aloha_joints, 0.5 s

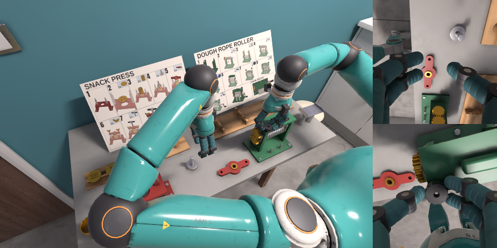R joints 122 39 -60 113 105 -101 -156, 368 16 167, 1 1 -100, -18 -98 -1, 22, tips 0 -20 146, 12 19 146, -12 20 146. L joints 124 99 -65 126 -59 103 60, 365 283 221, -1 0 -100, 100 0 -1, 28, tips 0 23 145, 12 -22 147, -12 -22 147. Torso joints 371. Base. Camera 54 446 726, 61 -24 -75, -41 -91 -5
[2.172, 1.727, -1.130, 2.198, -1.031, 1.795, 1.051, 0.22, 0.000, 0.023, 0.145, 0.012, -0.022, 0.147, -0.012, -0.022, 0.147, 2.137, 0.688, -1.055, 1.971, 1.827, -1.764, -2.731, 0.18, 0.000, -0.020, 0.146, 0.012, 0.019, 0.146, -0.012, 0.020, 0.146, 0.371, 0.000, 0.000, 0.000]

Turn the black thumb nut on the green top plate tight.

[2.172, 1.728, -1.130, 2.198, -1.031, 1.795, 1.051, 0.22, 0.000, 0.024, 0.145, 0.012, -0.022, 0.147, -0.012, -0.022, 0.147, 2.169, 0.703, -1.093, 1.970, 1.842, -1.734, -2.272, 0.03, 0.000, -0.006, 0.141, 0.012, 0.009, 0.144, -0.012, 0.010, 0.144, 0.371, 0.000, 0.000, 0.000]
